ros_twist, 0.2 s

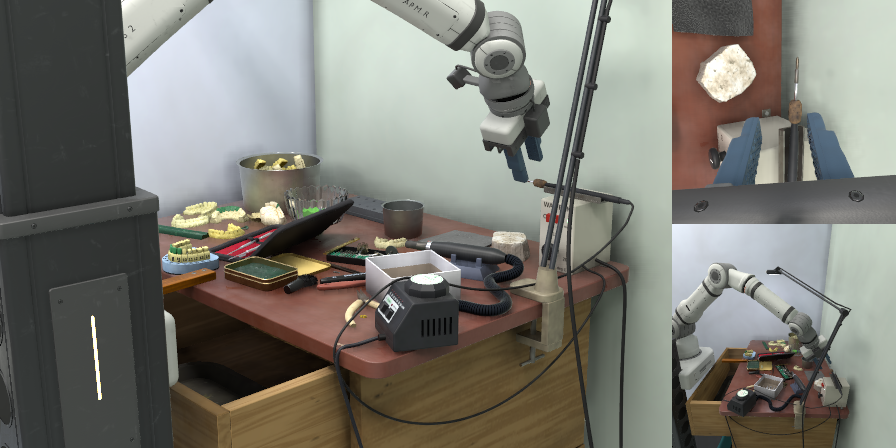R -87 -730 150, 22 -52 -83, 16 -81 56, 35. Base. Camera -1098 339 469, 78 -56 -27, -58 -81 -2

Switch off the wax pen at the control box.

twist: {linear: {x: -0.018, y: 0.069, z: -0.008}, angular: {x: 0.02, y: 0.86, z: 0.69}}
gripper: {position: 0.064}
cmd_vel: {linear: {x: 0.000, y: 0.000}, angular: {z: 0.00}}
